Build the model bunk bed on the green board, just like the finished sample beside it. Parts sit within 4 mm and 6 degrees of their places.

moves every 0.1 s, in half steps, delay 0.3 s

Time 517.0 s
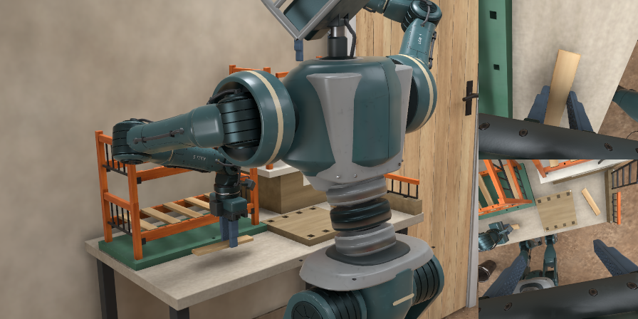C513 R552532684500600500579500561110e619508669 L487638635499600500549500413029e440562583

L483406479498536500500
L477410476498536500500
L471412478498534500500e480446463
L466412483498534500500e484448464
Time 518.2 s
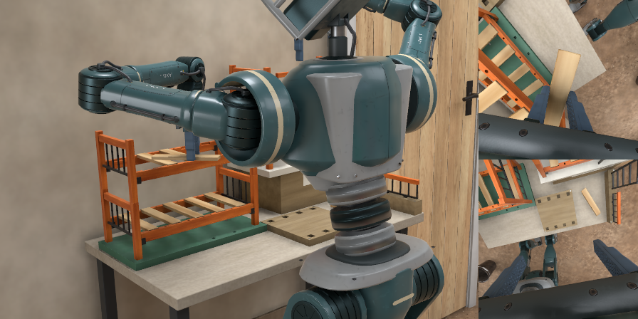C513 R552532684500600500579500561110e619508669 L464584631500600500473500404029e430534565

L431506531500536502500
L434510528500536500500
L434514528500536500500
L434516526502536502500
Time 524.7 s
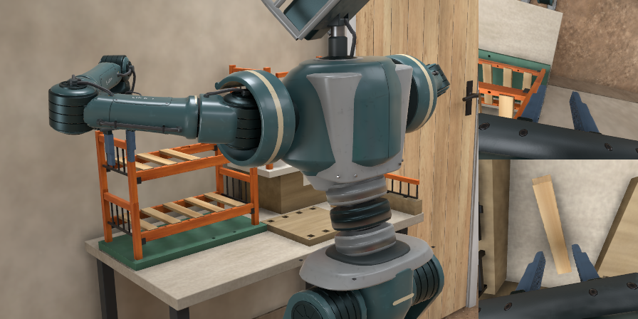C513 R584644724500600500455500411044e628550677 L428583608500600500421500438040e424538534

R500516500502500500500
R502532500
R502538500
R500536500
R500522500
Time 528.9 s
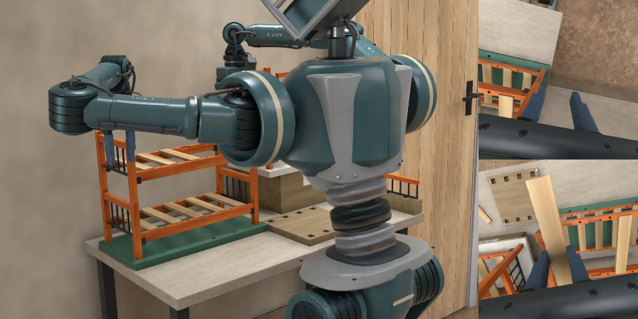C513 R490572688501600501425501433029e566520676 L428583607500600500421500438040e424539534

R475574548502508502500
R486560532502508502500
R496536517
hold
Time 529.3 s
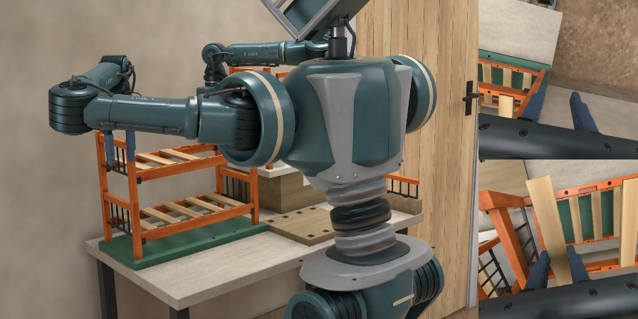C513 R482587697501600500422501438029e553531673 L428583608500600500421500438040e424539534

hold
hold
R502506502505502503500
R502512502507502505500
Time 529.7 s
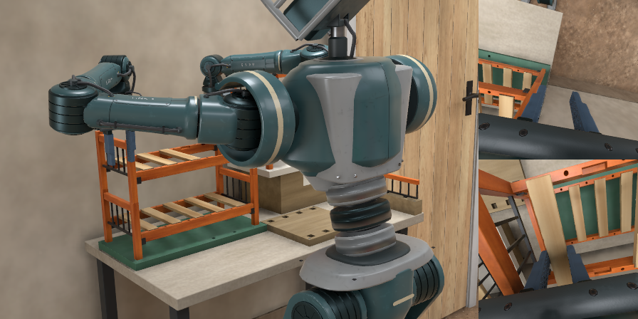C513 R481590699500600501421501439029e552534673 L428583608500600500421500438040e424539534

R502512502505500505500
R500512500
R502514500500500500500
R500512500
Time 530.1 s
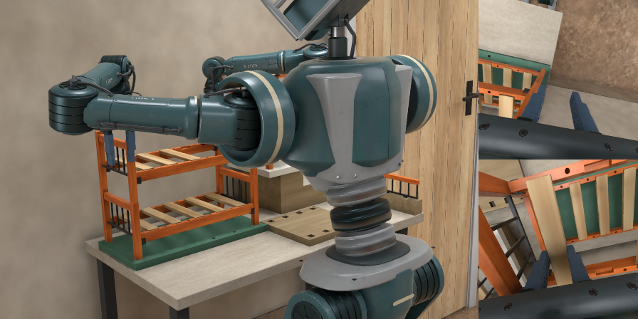C513 R482593699497600505421501439029e555534674 L428583608500600500421500438040e424539534

R500510500
hold
hold
hold
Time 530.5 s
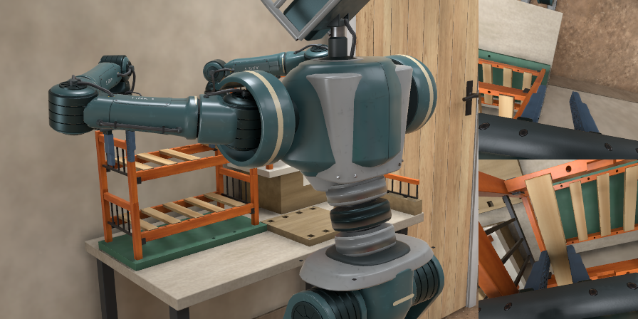C513 R482594699498600504421501439029e554534674 L428583608500600500421500438040e424539534

R500504500502500500511
hold
hold
R500500502500500502500
R500484500
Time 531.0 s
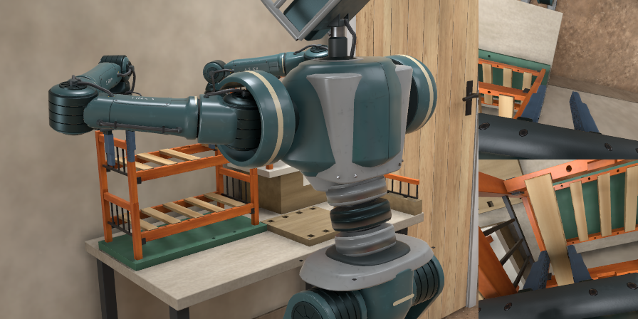C513 R482595699498600505421501439040e554535674 L428583608500600500421500438040e424539534

R502458498
R509452474500498500500
R523466434500492498500
R538484408500490498504
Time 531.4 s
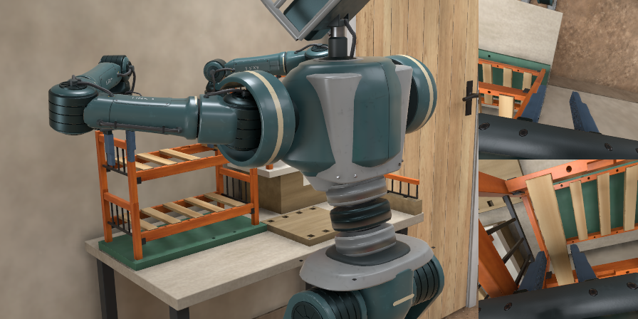C513 R482589698497600505421501439040e555533674 L428583608500600500421500438040e424539534

R545496403498490498500
R559508414498488498500e556478515
R578516436498488498500
R595524466497490497500
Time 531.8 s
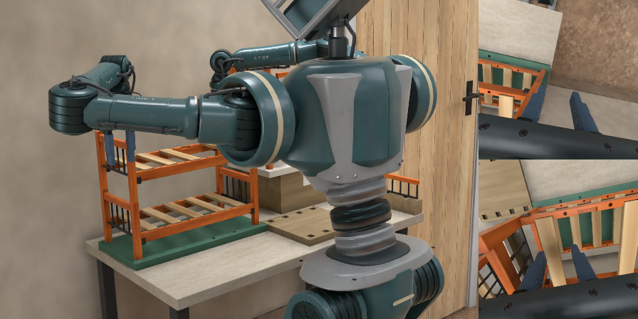C513 R490586679498600504426501433044e565526677 L428583608500600500421500438040e424539534

R602530499497492497500
R603534521498494498500
R599534532498494498500
R596538539498492498500
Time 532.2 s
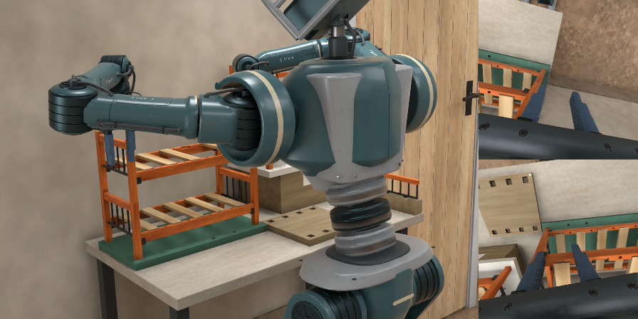C513 R511591674498600504431501428044e583525681 L428583608500600500421500438040e424539534

R593544544500488498500e591526497
R588550547500486498500e584528492
R580554548500482498500e574534490
R576560551500482498500e565534488
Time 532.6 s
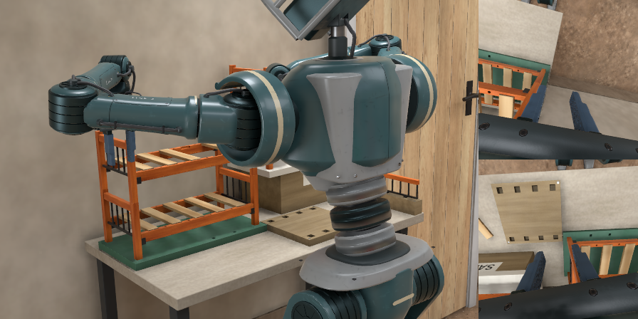C513 R530599681499600503435501424044e604531683 L428583608500600500421500438040e424539534

R573562554500484498500e554530486
R573562556500486498500e548530486
R573560556500490498500e544526485
R573558556500494500500e539522483
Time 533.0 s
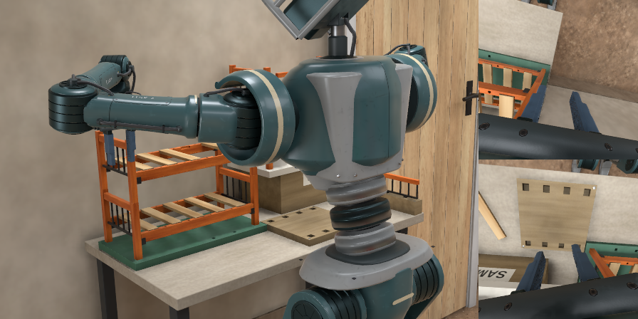C513 R547612693499600502446501416044e619538680 L428583608500600500421500438040e424538534

R573558556500494500500e534520485
R574558558
R574558558500496500500
R573558556
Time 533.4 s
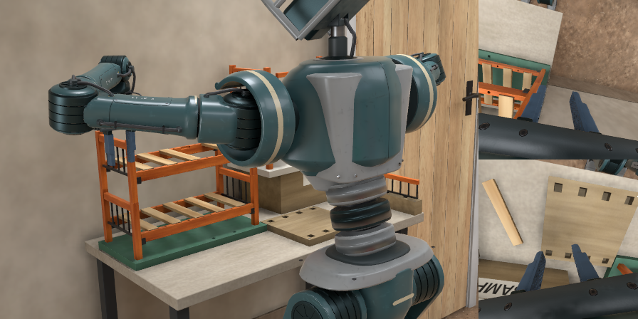C513 R563625705500600501452501413044e628544677 L428583607500600500421500438040e424539534

R573558556500498500500
R563554548502498500500
R549548537502498500500
R530532524
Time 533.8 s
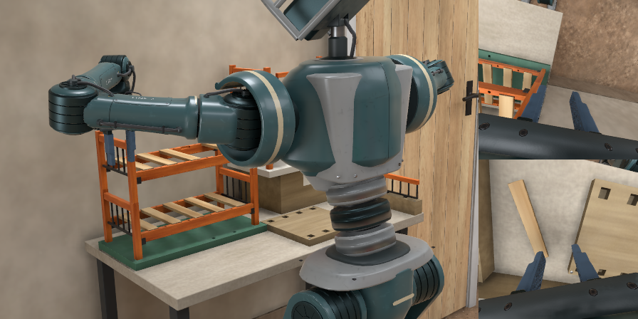C513 R580638718500600500454500411044e631548675 L428583608500600500421500438040e424539534

hold
R500502502
hold
hold
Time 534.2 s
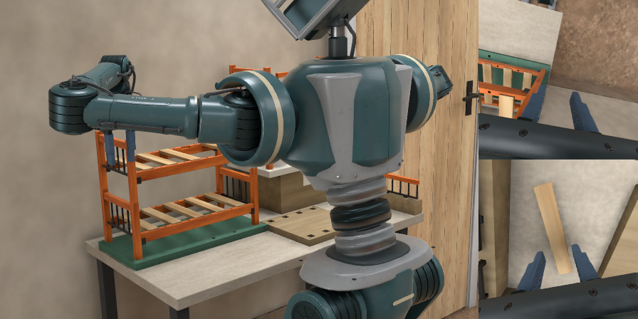C513 R587646723500600501454501411044e630551676 L428583608500600500421500438040e424539534

R500516498
R498534498
R498540498
R500536498
R500522500
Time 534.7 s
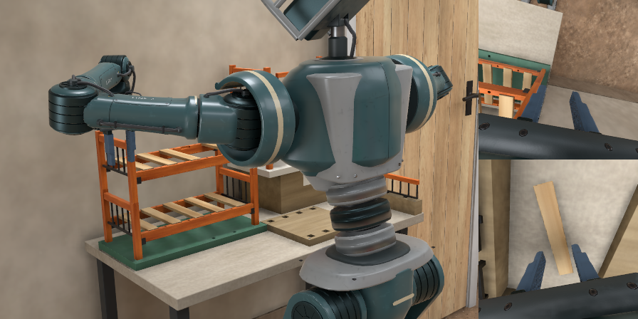C513 R587649723501600501454501411044e628552676 L428583607500600500421500438040e424539534

hold
hold
R500498500500500500474
hold
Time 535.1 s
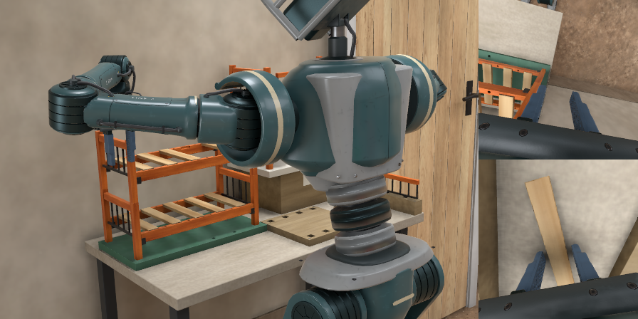C513 R587654723501600501454501411044e626554677 L428583608500600500421500438040e424539534

hold
hold
R500498500500498500500
R500482500500496500500
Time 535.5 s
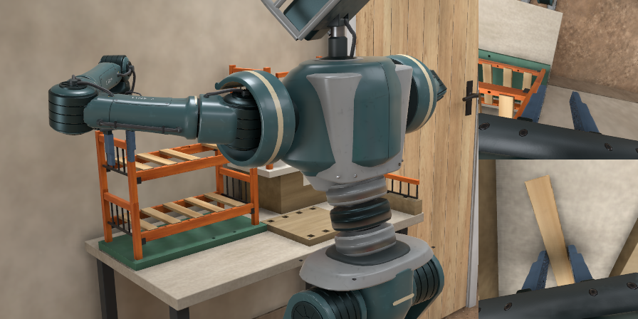C513 R587654723501600501454501411029e626554677 L428583608500600500421500438040e424539534

R498462500500492500500e511478496
R489448496500482500500
R479442490500470500500
R470438486500464498500
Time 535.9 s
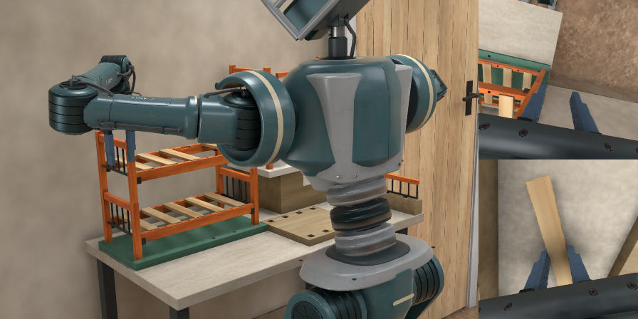C513 R587651723500600501456501410029e628552677 L428583608500600500421500438040e424538534

R462432486498464498500
R453426481498462500500
R451424480500462500500
R448424478500464500500
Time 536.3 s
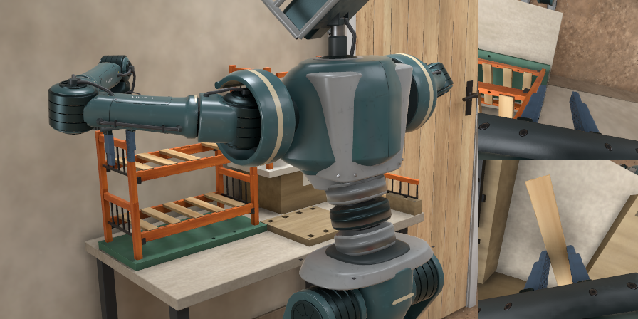C513 R581638721501600501478501402029e630548675 L428583608500600500421500438040e424538534

R446424477498464500500
R444424475498462498500
R443424473500462498500e475468509
R443424473500462500500
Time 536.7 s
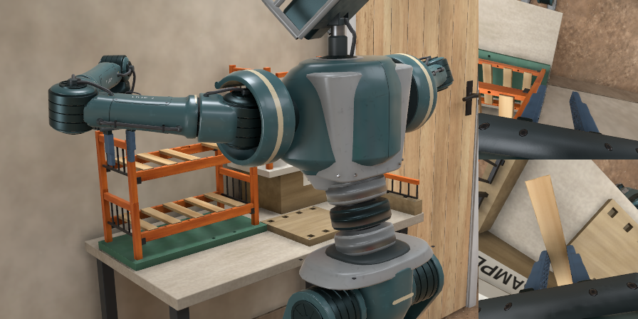C513 R569619715500600501510501400029e629543676 L428583608500600500421500438040e424538534

R443424471500462500500
R444428467498464500500
R445430463498464500500
R444430459500462500500
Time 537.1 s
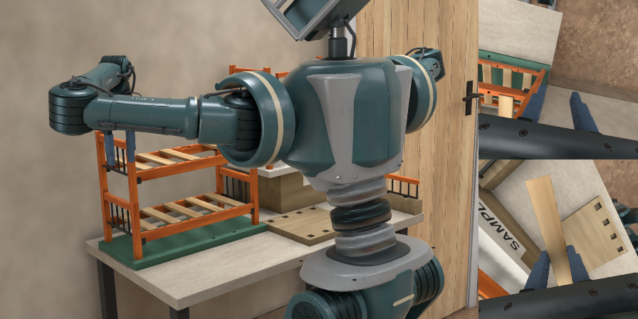C513 R558604710500600501535501406029e623537678 L428583608500600500421500438040e424539534

R443432455500462500500
R443436455500462500500
R444442457500464500500e452462504
R440448460498464500500
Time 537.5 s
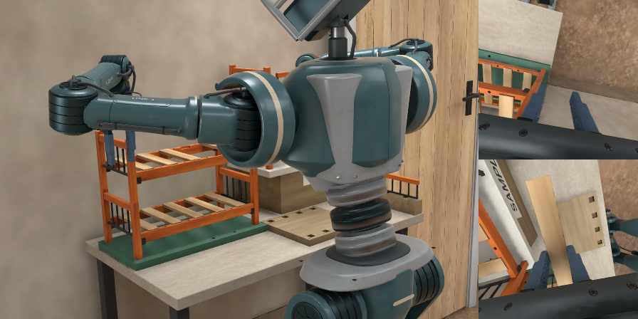C513 R545588702500600501560501420029e616531680 L428583608500600500421500438040e424539534

R439454462498462500500
R438462466500462500500
R436464471500464500500
R435470473500464500500
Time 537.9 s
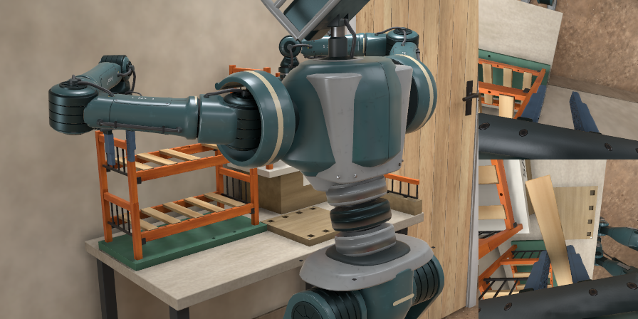C513 R531575691500600501582500443029e605524680 L428583608500600500421500438040e424539534

R433476473500462500500
R432482478500462500500
R433488482500464500500e435490491
R434496486500464500500e436492489
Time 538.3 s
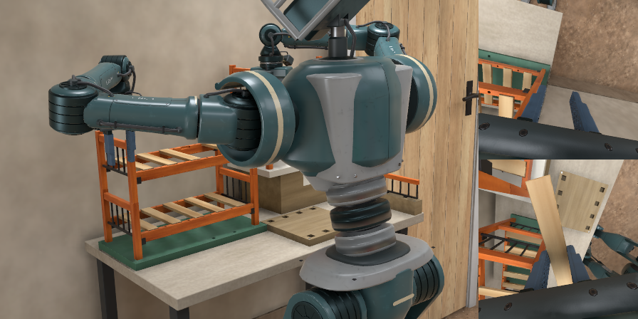C513 R516568685501600501595500469029e590520680 L428583608500600500421500438040e424539534

R432504488500462502500
R430514490500462502500
R429522493500464502500
R430530497500464500500
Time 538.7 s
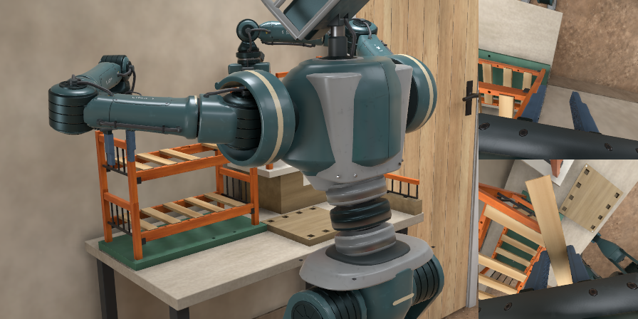C513 R501567681501600501600499498029e575519678 L428583608500600500421500438040e424538534

R432538498500462500500
R435544502500462502500
R441548502500464502500
R451554502502462502500
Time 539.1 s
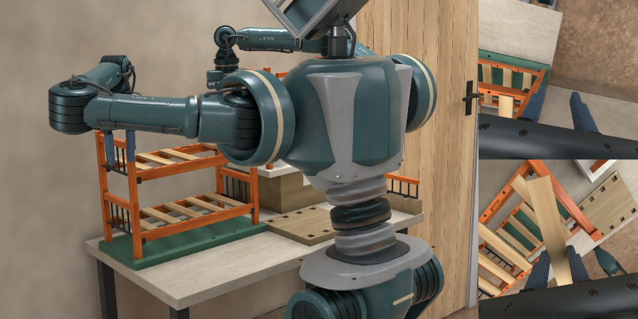C513 R488572680501600500597499522029e560524674 L428583608500600500421500438040e424538534

R461556500502464502500
R476552501500470500500
R490542500500478500500
R496522501500488502500
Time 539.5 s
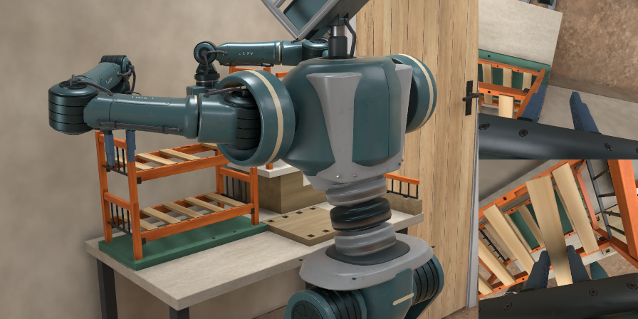C513 R475585680500600501585499552029e549532670 L428583608500600500421500438040e424538534

R500506500
hold
hold
R500504500
